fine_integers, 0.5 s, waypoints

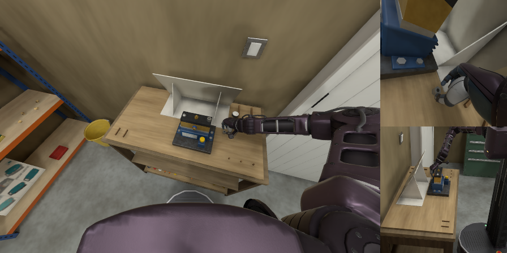R 484 -197 48, 0 0 -100, 92 39 -1, 11, tips 13 23 104, 13 57 105, 6 36 62, -8 34 55, -18 33 50. Base. Head 0 57. Camera 121 -3 652, 54 0 -84, 0 -100 0
48379,-19707,4818,-17317,-26173,63,1099,1258,2299,10400,1313,5690,10466,569,3627,6159,-835,3384,5510,-1810,3310,4972,0,0,0,7,9975

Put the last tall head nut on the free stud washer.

48410,-19689,2854,-17314,-26183,52,551,1270,2892,10443,1318,5758,10572,545,3625,6230,-836,3383,5453,-1795,3309,5017,3,7,1,-9,9967
